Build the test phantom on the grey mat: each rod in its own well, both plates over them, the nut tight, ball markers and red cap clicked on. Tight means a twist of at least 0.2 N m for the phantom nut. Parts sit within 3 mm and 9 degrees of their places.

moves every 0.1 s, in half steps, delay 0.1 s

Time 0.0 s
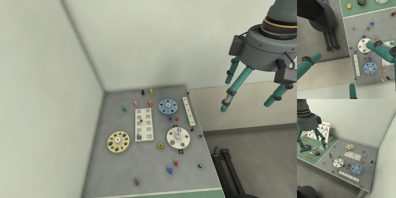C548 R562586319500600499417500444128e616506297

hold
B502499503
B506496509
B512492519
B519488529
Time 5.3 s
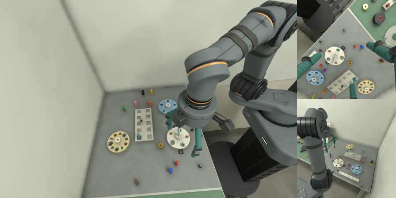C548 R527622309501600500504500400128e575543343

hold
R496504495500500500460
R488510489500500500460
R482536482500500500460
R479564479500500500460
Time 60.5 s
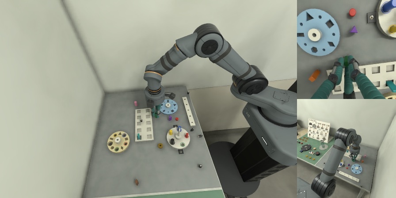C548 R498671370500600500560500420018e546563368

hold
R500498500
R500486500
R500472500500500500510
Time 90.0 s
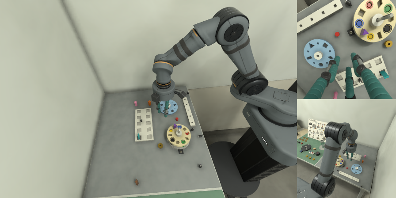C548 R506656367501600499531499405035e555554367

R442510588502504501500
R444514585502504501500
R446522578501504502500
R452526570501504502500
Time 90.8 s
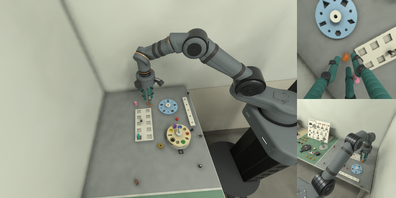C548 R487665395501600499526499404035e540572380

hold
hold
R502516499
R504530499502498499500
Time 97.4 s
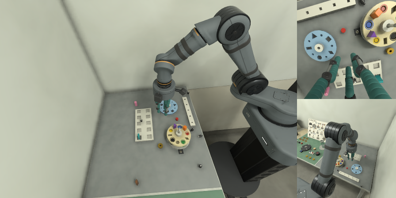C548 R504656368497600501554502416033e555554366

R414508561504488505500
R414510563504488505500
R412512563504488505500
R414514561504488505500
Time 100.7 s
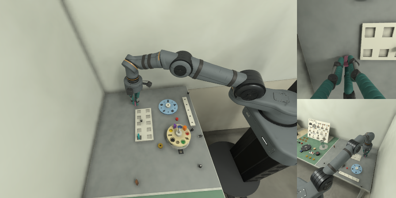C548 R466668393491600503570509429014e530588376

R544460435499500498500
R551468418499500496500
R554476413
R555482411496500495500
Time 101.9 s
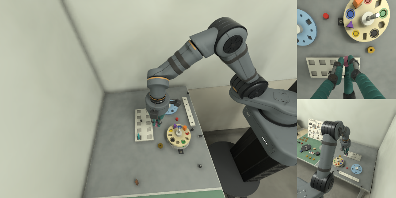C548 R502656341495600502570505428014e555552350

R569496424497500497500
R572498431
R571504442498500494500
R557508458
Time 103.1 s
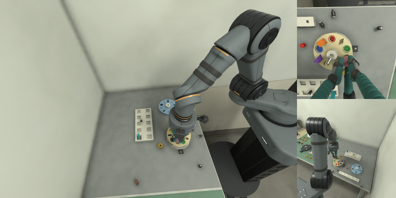C548 R522659323499600501570501428014e564547342

R500510500
R501512502500500500500
R500514500
R499510498
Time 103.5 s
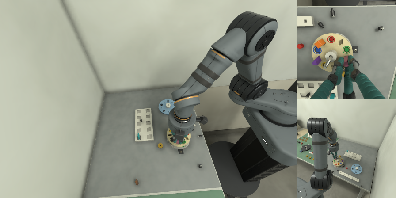C548 R522661323499600500570501429014e562548342

hold
hold
R500500500500500500510
R500500500500500500509
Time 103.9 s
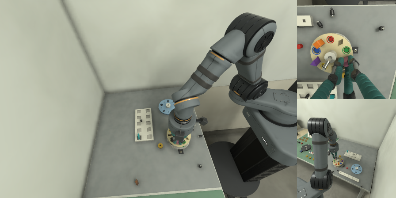C548 R522662323499600500570501429015e562548341

hold
hold
R501496502
R500484500
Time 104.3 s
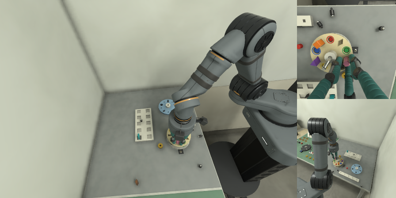C548 R522662323499600500570501429023e562548342

R498470499500502500508
R489470491500510500500
R476482482500520500500
R462492469500528500500
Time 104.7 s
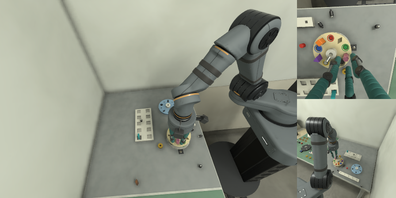C548 R520656322499600500565501424031e563547341

R453496462500534500500
R451498460500538500500
R451500460500538500500
R451502460499536502500
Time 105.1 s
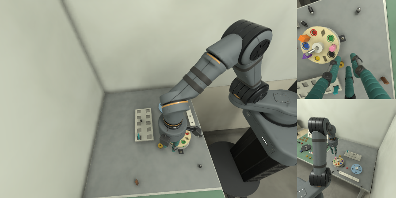C548 R510655313500600500542500409031e556551334

R451502460499536502500
R451502460501536502500
R449504461501536502500
R449504461499538502500
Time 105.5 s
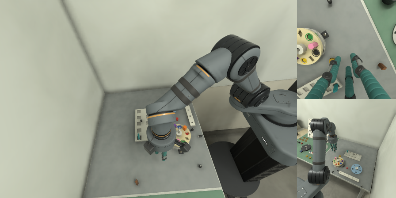C548 R500656304500600500516500401031e548557326

R451504462499538502500
R451506462499536502500
R451508460499536502500
R449508461501536502500
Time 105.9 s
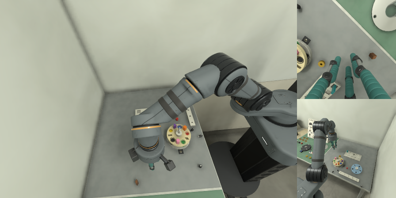C548 R489657296500600500488500401031e540565319

R451508460501536502500
R451512460499536502500
R451514462499536502500
R453520466501536502500
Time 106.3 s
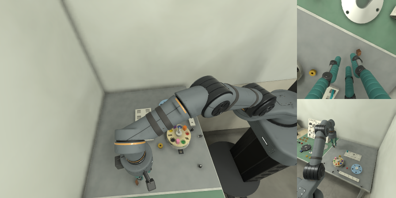C548 R479659287500600500461500408031e533577311

R459524468501532502500
R473524479499524502500
R484520488499516502500
R493512498499508502500
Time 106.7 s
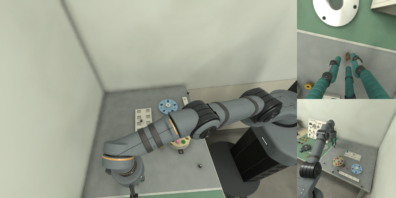C548 R473664283500600500444500417031e528590305

hold
hold
R498498499500500500500
hold
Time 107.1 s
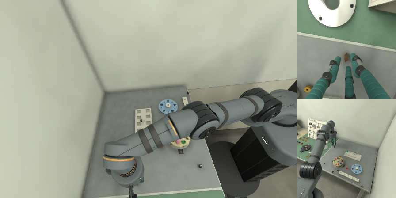C548 R473665283499600500443499418031e528590305

hold
R502516499500502500500
R502532499500504500500
R500532500500504500500
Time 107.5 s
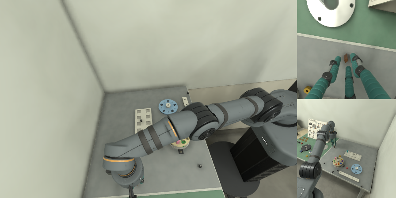C548 R473668282499600500442499419031e528591305

R500524500
hold
R499502498
hold
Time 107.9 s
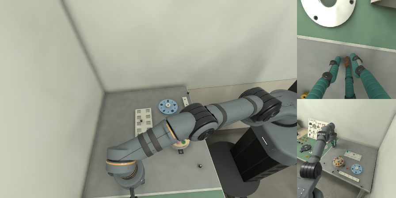C548 R473671282499600500441499419031e528592305

R500500500500500500476
R500500500
hold
hold
hold
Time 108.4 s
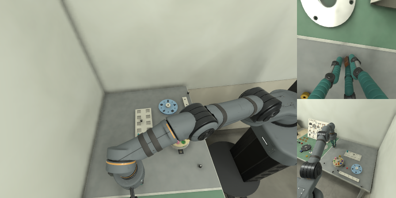C548 R473671282499600500441499419015e528592305

hold
hold
hold
R501496502500498500500
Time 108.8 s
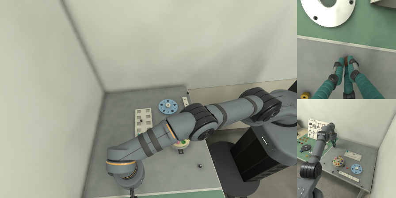C548 R473671282499600500441499419012e528592305

R506482505500494500500
R515464510500488500500
R537458520500478500500
R561460532500470500500e540406545
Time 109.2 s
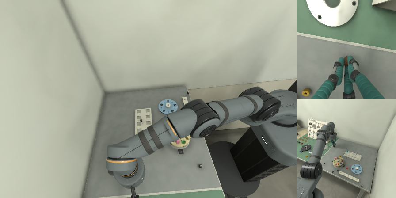C548 R475666284499600500447499415012e531582308

R577468542499464498500
R584474546501462496500
R588480545501462496500
R590484545501462498500
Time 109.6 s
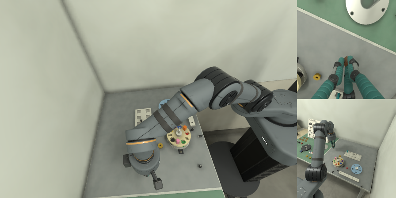C548 R491660293498600499471499404012e543563319

R589486549501462498500
R586488552501462496500
R584490553503462495500
R583492555503462495500
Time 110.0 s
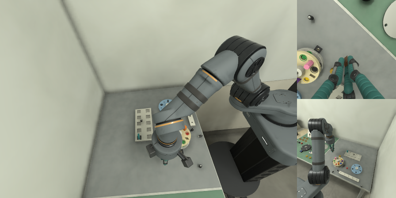C548 R510657303498600499499499400012e557551330

R580494560501462496500
R577494565501462496500
R570498567501464498500
R561502566501466498500
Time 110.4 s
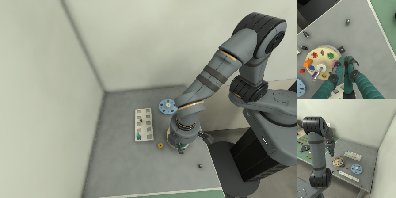C548 R526655317499600499527500404012e569544341

R543508556501472496500
R526510540501480496500
R511510522501488498500
hold
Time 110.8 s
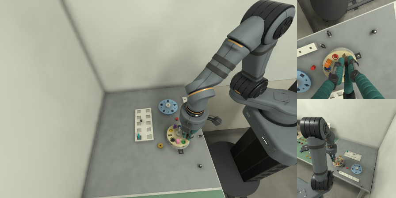C548 R534657328500600499545499411012e573543347

hold
hold
R501506502
R501512502
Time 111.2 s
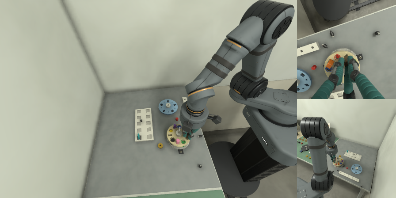C548 R535657328500600500545500411012e573543347

R500512500
R500510500
R500512500
R500514500
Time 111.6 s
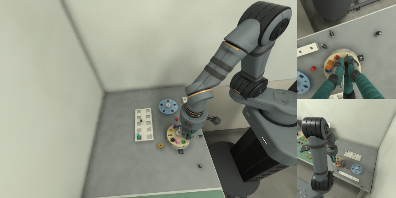C548 R535660328500600500545500411012e571544346

R500510500
hold
hold
hold
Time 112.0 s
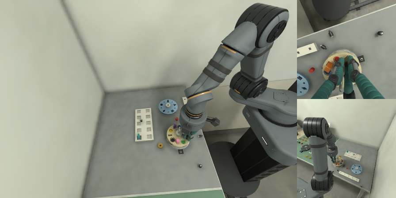C548 R535662328500600500545500411012e570544346

R500500500500500500510
hold
hold
hold
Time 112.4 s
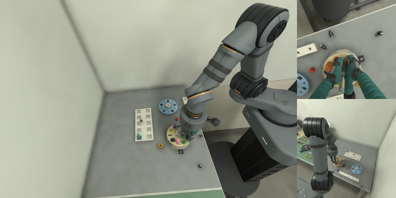C548 R535662328500600500545500411022e570544346

R500492500
R500476500
R494468495500504500508
R487476485500514500500
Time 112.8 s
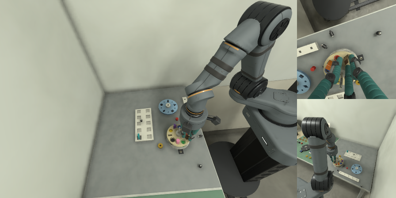C548 R534658328500600500544500410023e573543347

R472486477500524500500
R457492475502532499500
R446496480502536499500
R442498486500536500500
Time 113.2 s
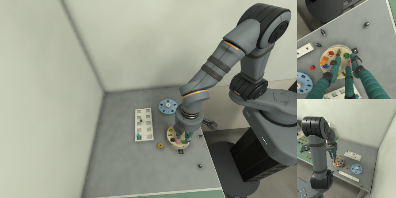C548 R526655323501600500524500403030e567545343

R440498495499536502500
R438498501501536502500
R440498507501536502500
R440500509501536502500
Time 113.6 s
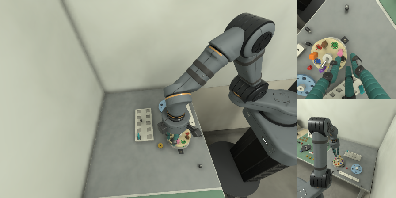C548 R513655322501600500497500400030e559549340

R441500513501536502500
R442500517501536502500
R443502519499536502500
R443502519499536502500
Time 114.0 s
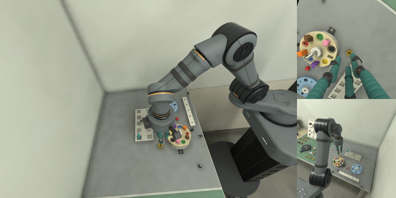C548 R501655325501600500470500405030e550554340

R444502523501536502500
R442504523501536502500
R444506523501536502500
R445506524501536502500
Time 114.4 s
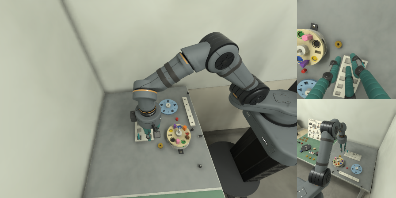C548 R488656330500600500445500416030e542560341

R447508526501536502500
R447512526501536502500
R450518523501534502500
R458526521501532502500
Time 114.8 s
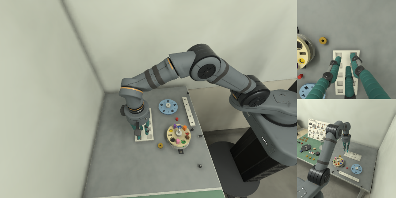C548 R477658335501600500425500434030e533569342

R471530515501528502500
R485528506501522502500
R494518500501512502500
hold
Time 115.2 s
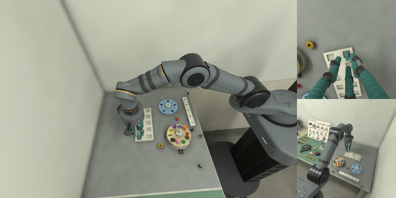C548 R473664337500600500415500447030e530575342

hold
hold
R498516501500498500500
R498532499500496500500
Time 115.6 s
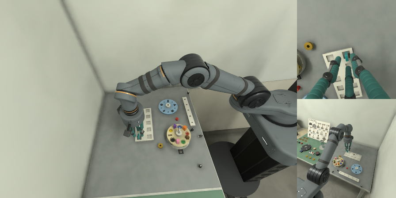C548 R473665337500600500415500447030e529575342

R498534499
R500524500
R500512500
hold
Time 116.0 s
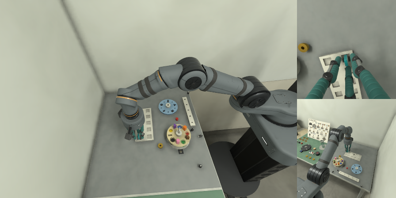C548 R473670337500600500416500446030e528577342

R500500500
R500500500500500500477
hold
hold
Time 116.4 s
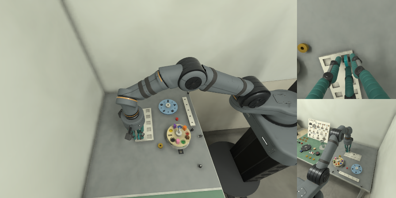C548 R473670337500600500416500446023e528577342

hold
hold
hold
hold
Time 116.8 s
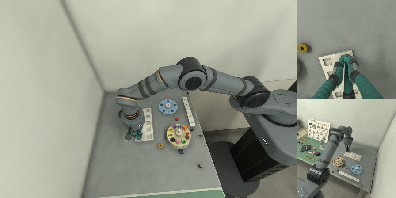C548 R473671337500600500416500446010e528577342

hold
R501498502
R501484502500498500500
R502470499500494500500
R504466499500486500500
R510470497500476500500
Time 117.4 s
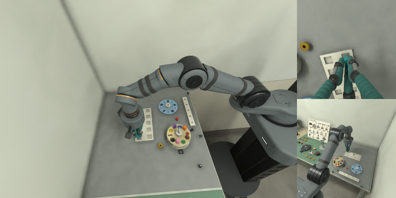C548 R473666337500600500418500443010e530575342

R518474499500468500500
R525476499499464498500
R530478497499462498500e524474510
R534484496499462498500e526474511
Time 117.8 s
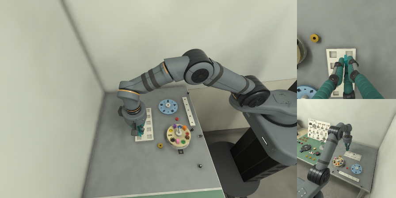C548 R477661337499600500434500425010e534569343

R537488498499462498500
R536488496499464498500
R536490496500464500500
R538492495500462500500
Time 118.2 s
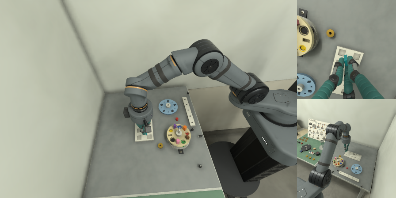C548 R485658336500600500458500409010e541562345

R539492497499464498500
R539494497501464498500
R536496496501462498500
R538496495499462498500
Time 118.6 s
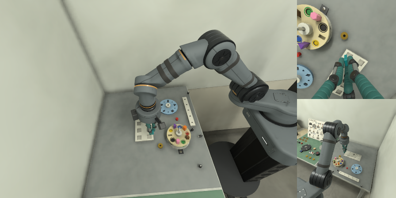C548 R493657335499600500484500401010e546557345

R539496497499464498500
R539496497499464498500
R536496496500464500500
R536498496500462500500
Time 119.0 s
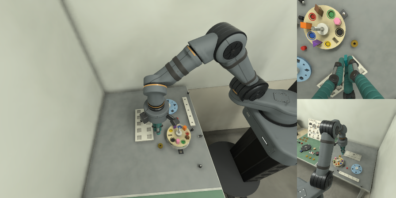C548 R501656335500600500512500401010e553553347

R538500495499462498500
R539502497499464498500
R537504498499466498500
R532506497501468498500
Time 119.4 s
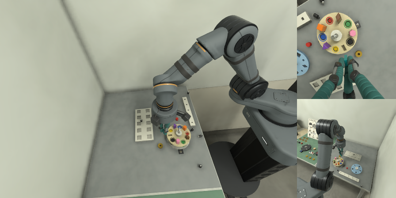C548 R509656334500600500539500408010e558550348

R522508498502474499500
R514510498500482500500
hold
R502502499499498498500
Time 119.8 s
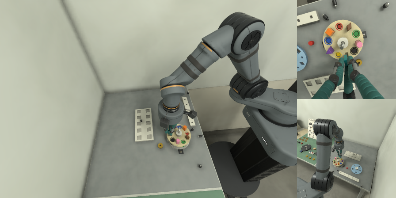C548 R514658333500600500554500416010e560549348

hold
hold
R500502500500498500500
R500502500500494500500
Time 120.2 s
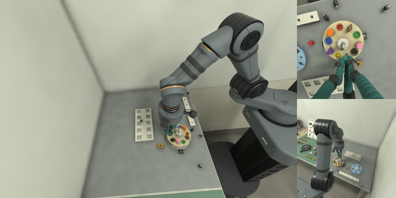C548 R514658333500600500555500416010e559550348

R499504498500494500500
R499504498500494500500
R500504500500494500500
R500504500500494500500
